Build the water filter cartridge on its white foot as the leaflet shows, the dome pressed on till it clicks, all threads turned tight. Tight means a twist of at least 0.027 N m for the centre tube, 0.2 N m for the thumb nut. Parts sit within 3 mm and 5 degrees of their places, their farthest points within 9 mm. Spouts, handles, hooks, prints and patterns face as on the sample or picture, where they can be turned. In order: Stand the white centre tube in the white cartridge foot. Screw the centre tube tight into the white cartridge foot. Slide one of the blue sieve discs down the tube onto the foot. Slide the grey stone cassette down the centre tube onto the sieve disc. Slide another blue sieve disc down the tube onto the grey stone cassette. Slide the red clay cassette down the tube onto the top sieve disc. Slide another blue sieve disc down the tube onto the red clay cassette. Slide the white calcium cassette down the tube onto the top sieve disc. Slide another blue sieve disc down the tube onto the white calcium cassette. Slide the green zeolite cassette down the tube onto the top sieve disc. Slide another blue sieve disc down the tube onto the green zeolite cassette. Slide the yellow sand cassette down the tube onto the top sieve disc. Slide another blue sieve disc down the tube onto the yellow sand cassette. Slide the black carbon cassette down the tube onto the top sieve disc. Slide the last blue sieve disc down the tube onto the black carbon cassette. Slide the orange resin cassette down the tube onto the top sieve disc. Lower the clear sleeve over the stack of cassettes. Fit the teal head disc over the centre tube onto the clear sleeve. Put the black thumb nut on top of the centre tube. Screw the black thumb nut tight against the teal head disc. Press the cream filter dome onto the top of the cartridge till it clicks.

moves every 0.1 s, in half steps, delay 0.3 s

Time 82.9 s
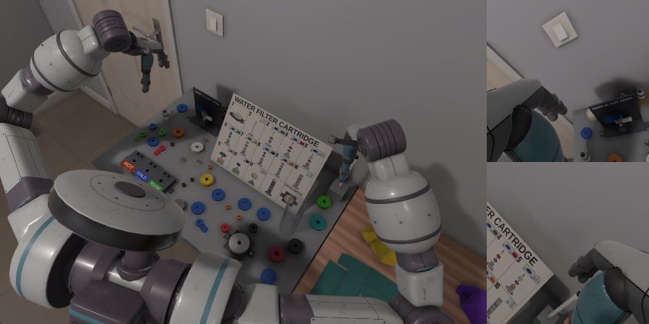C554 R584683392500600499531500595119t521486652i530630654m506630655e611696281 L426673469500600500471500404119t521514652i530370654m506370654e322674414

hold
R500496500 L500496500
R500488500e499496506 L500488498e507508508
R500478498e498490508 L500476498e513506513
R500468498e498482508 L500468500e514496509
R498460498e497478512 L498462500e515488507
R498450500e497470516 L500450498502500500500e517478508
R500444500e496468518 L500444498e519474508
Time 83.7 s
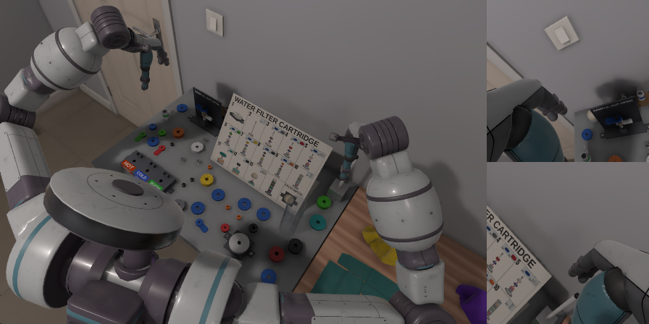C554 R584680392500600500531500595119t521486652i530630654m506630655e611695283 L426669469500600500471500404119t521514652i530370654m506370654e323674415

R500444500e496466518 L500444500e519470506
R500448500500500498500e497464514 L500448500e515468505
R500456500e497466505 L500458500e510468502
R500454500e496466507 L500454500e510468502
R500454500e496462507 L500452500e510466502
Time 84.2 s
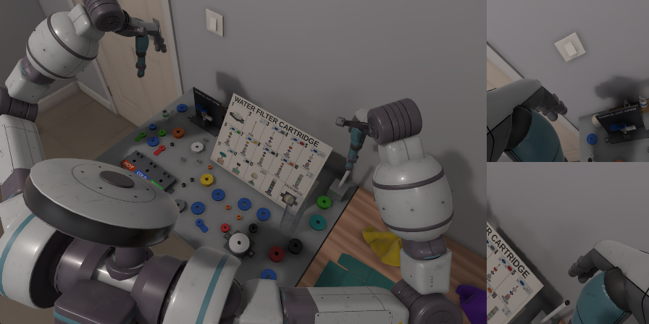C554 R584665392500600500531500595119t521486652i530630654m506630655e610687287 L425655469500600501471501404119t521514652i530370654m506370654e328668417

R500454500e497460503 L500452500e510464500
R500454500e497460503 L500454500e508464500
R500452500502500500500e497460503 L500454500e508464500
R500456500e497464503 L500458500e508466500
R500462500e497466503 L500460500e506468499
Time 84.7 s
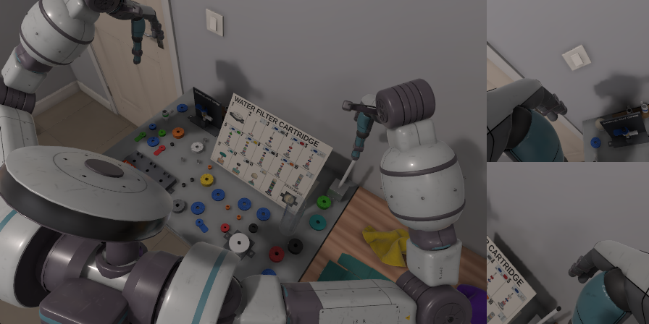C554 R584653392501600500531500595119t521486652i530630654m506630655e609677289 L425642469500600501471501404119t521514652i530370654m506370654e330659417

R500466500e498468502 L502464500e507472497
R500462500e498464502 L500462500e507470497
R500460500e496462501 L500462498e505468497
R500458500e496460501 L498458498e505466495
R500452500e496456499 L500452500e507462495
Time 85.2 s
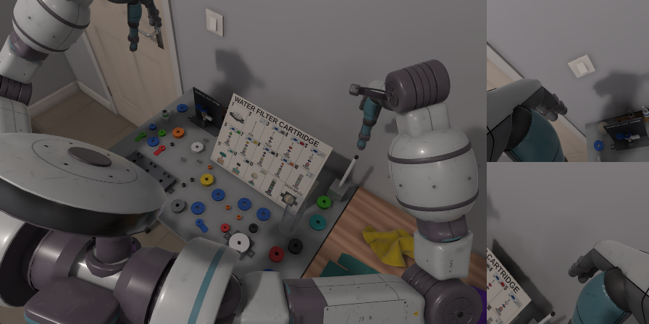C554 R584642392500600501531499595119t521486652i530630654m506630655e609667290 L426632469500600501471501404119t521514652i530370654m506370654e333651417

R500456500e496456499 L500454500e507462495
R500462500e496462499 L500462500e507468495
R500468500e495466497 L502468500e506474493
R500468500e493464494 L502468502e506472491
R502470500500500500500e492460488 L502472502e503472488
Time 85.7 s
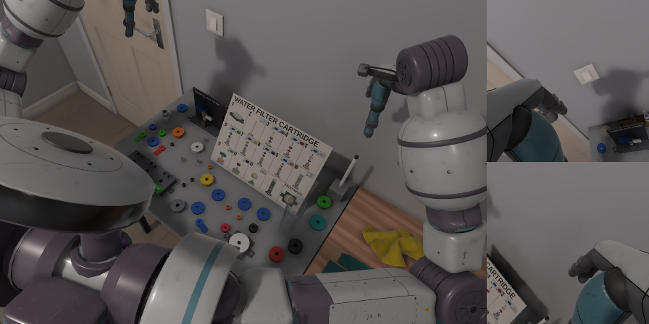C554 R584631392500600501531499595119t521486652i530630654m506630655e608656290 L425620469500600500471501404119t521514652i530370654m506370654e335641416

R502482502e494470490 L500486502e504484491
R499496504498500500500e496488499 L502498502e509502498
R499506504e497504505 L501506504498500500500e511512505
hold
hold
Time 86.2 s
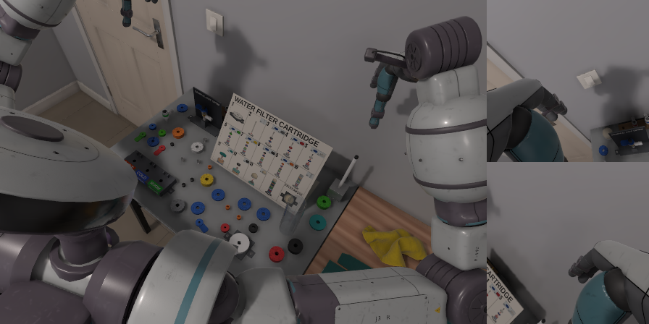C554 R584624392500600500531500595119t521486652i530630654m506630655e606647288 L425614469500600500471501404119t521514652i530370654m506370654e336634414

hold
hold
hold
L497500503 B499499500
L496500507 B498498500
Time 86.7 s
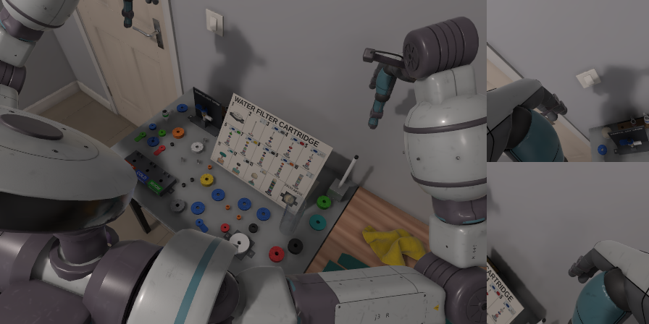C554 R584625392500600499531500595119t521486652i530630654m506630655e606647289 L426615470500600500471500404119t521514652i530370654m506370654e337636414

L496498509 B497496500
L494496507 B496495500
L492496508 B495494500
L489498512 B494493500
L488498518 B493492500
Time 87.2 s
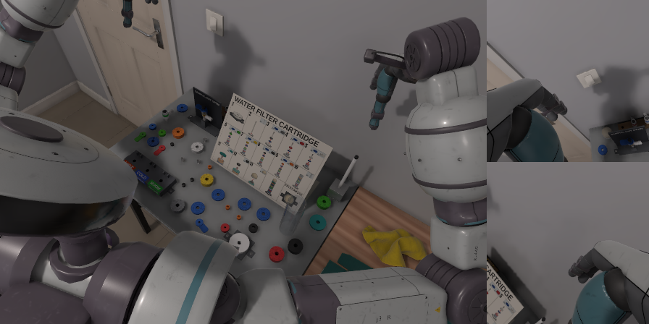C554 R585625391501600499531500595119t521486652i530630654m506630655e606647288 L425615470501600499471500404119t521514652i530370654m506370654e338636413

L487500522 B492491500
L485498521 B492490500
L485498521 B491489500
L485498523 B491488500
L482498525 B490487500
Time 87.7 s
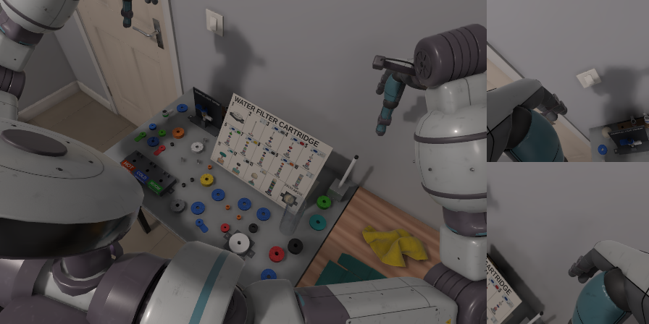C554 R588625387501600499531500595119t521486652i530630654m506630655e609647284 L425615470500600499471500404119t521514652i530370654m506370654e340636409

L482498527 B490487500
L482498527 B489487500
L481500529 B489487500
L479500528 B489487500
L480500526 B490487500
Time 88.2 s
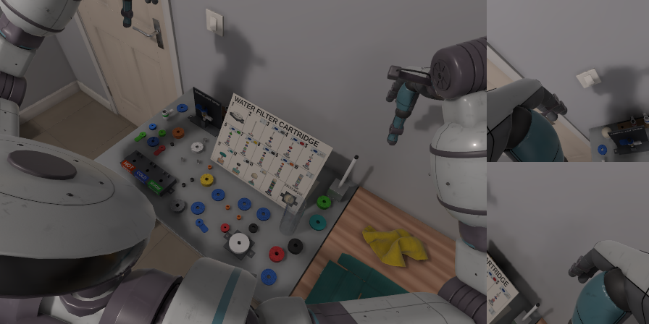C554 R593625380500600500531500595119t521486652i530630654m506630655e614647277 L426614470500600499471500404119t521514652i530370654m506370654e343635402

L482498527 B490487500
L482500527 B490488500
L484500525 B490488499
L482500525 B490488499
L483498523 B491489500
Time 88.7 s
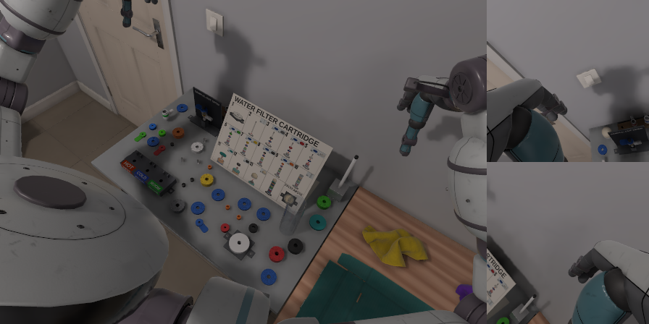C554 R598625372500600500531500595119t521486652i530630654m506630655e618647270 L425614470501600499471500404119t521514652i530370654m506370654e348635394

L486500519 B492490500
L487500520 B493491500
L487502520 B493492500
L490500516 B494493500
L491500512 B495495500
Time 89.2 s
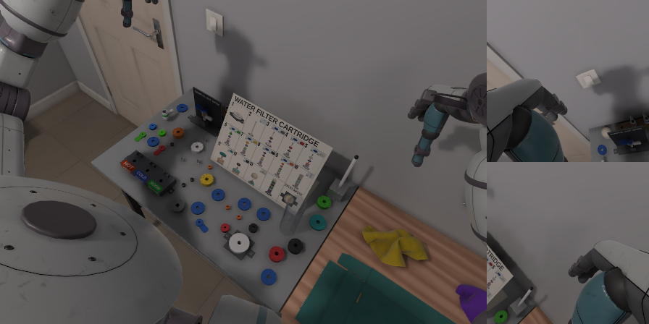C554 R602624365500600500531500595119t521486652i530630654m506630655e623647263 L426614469501600499471500404119t521514652i530370654m506370654e353634388

L494500509 B497496500
L494500507 B498497500
L497502505 B498498500
L499502504
hold
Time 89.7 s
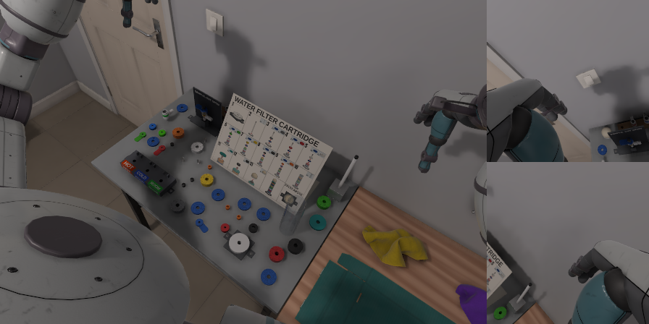C554 R604624362500600500531500595119t521486652i530630654m506630655e625647259 L426614469501600500471500404119t521514652i530370654m506370654e355634384

hold
hold
hold
hold
hold
hold
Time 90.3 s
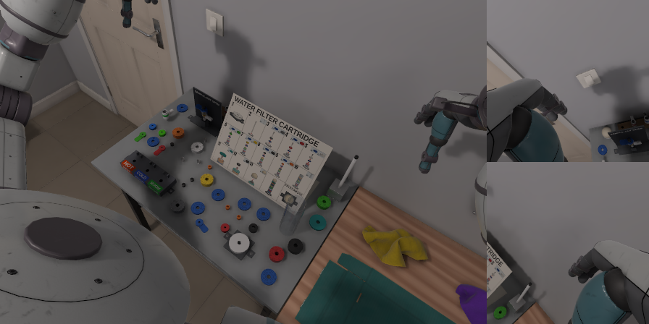C554 R604624362501600500531500595119t521486652i530630654m506630655e625647259 L425614469501600500471500404119t521514652i530370654m506370654e356634384

Le491490496
Le478472489
Le469460483
Le467458481
Le469460481
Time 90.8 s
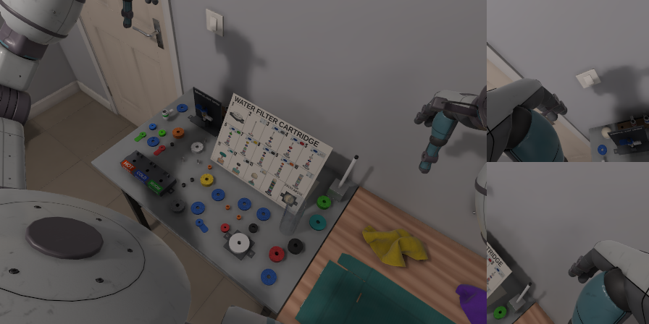C554 R604625362500600500531500595119t521486652i530630654m506630655e625647259 L426615469500600500471500404119t521514652i530370654m506370654e355633383

Le471460481
Le474458480
Le478456481
Le480458481
Le483468484
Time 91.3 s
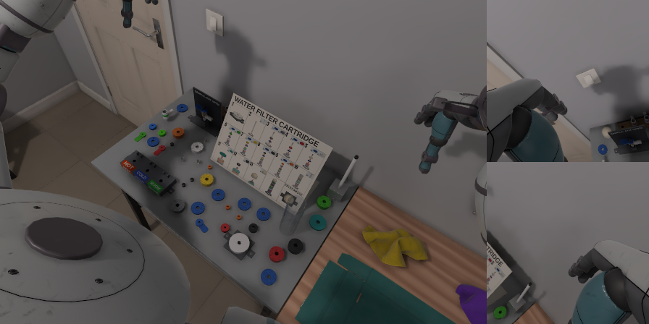C554 R604625362500600499531500595119t521486652i530630654m506630655e625648259 L425615469500600500471500404119t521514652i530370654m506370654e346620378

hold
hold
hold
hold
L500500500
